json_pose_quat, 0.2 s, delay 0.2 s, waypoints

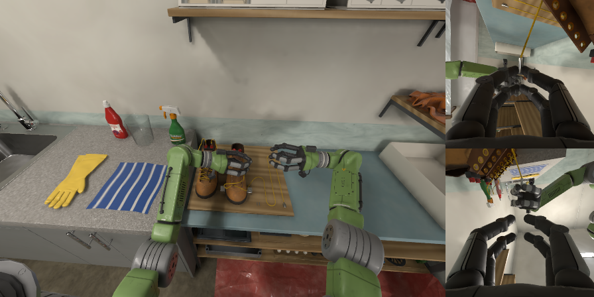R 573 -152 289, 7 100 -2, -99 7 9, 13, tips 18 -15 147, 18 15 147, -18 15 146, -18 -15 147. L 570 -57 242, 20 -93 -30, 97 24 -10, 1, tips 19 8 147, 18 -8 147, -18 -6 146, -18 6 146. Base. Camera 116 13 726, 74 4 -67, 6 -100 1
{"right": {"position": [0.573, -0.152, 0.289], "rotation": [0.488, -0.463, 0.545, 0.500], "gripper": 0.013, "thumb": [0.018, -0.015, 0.147], "index": [0.018, 0.015, 0.147], "middle": [-0.018, 0.015, 0.146], "ring": [-0.018, -0.015, 0.147]}, "left": {"position": [0.570, -0.057, 0.242], "rotation": [0.441, 0.473, 0.652, -0.396], "gripper": 0.001, "thumb": [0.019, 0.008, 0.147], "index": [0.018, -0.008, 0.147], "middle": [-0.018, -0.006, 0.146], "ring": [-0.018, 0.006, 0.146]}, "base": [0.000, 0.000, 0.000]}

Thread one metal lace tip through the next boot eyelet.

{"right": {"position": [0.579, -0.117, 0.297], "rotation": [0.471, -0.367, 0.540, 0.593], "thumb": [0.018, -0.014, 0.147]}, "left": {"position": [0.573, -0.042, 0.270], "rotation": [0.466, 0.389, 0.603, -0.518], "gripper": 0.000, "thumb": [0.019, 0.000, 0.144], "index": [0.018, 0.003, 0.142], "middle": [-0.018, 0.002, 0.142], "ring": [-0.018, -0.002, 0.142]}, "base": [-0.001, -0.001, 0.000]}
